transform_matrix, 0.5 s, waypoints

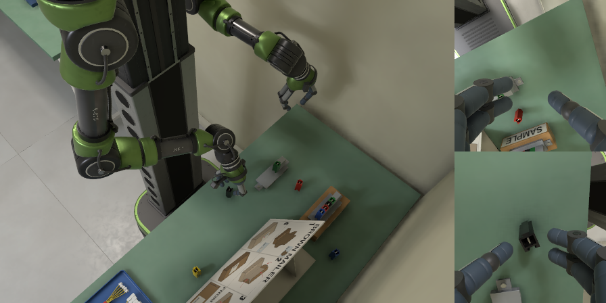R 231 -18 841, -6 -1 -100, -100 3 6, 35, tips 0 -27 145, 12 26 147, -12 26 147. L 229 281 1016, 0 0 -100, 52 85 0, 36, tips 0 27 145, 12 -26 147, -12 -26 147. Base. Camera 597 -458 2019, -34 39 -86, 72 69 2
right matrix: -0.026 -0.998 -0.056 0.231 -1.000 0.027 -0.014 -0.018 0.015 0.056 -0.998 0.841; gripper: 0.035; thumb: 0.000 -0.027 0.145; index: 0.012 0.026 0.147; middle: -0.012 0.026 0.147
left matrix: -0.854 0.520 -0.001 0.229 0.520 0.854 0.004 0.281 0.003 0.003 -1.000 1.016; gripper: 0.036; thumb: 0.000 0.027 0.145; index: 0.012 -0.026 0.147; middle: -0.012 -0.026 0.147
base: 0.000 0.000 0.000

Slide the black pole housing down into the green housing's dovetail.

right matrix: -0.036 -0.998 -0.056 0.232 -0.999 0.037 -0.013 -0.018 0.015 0.056 -0.998 0.822; gripper: 0.032; thumb: 0.000 -0.023 0.145; index: 0.012 0.023 0.147; middle: -0.012 0.023 0.147
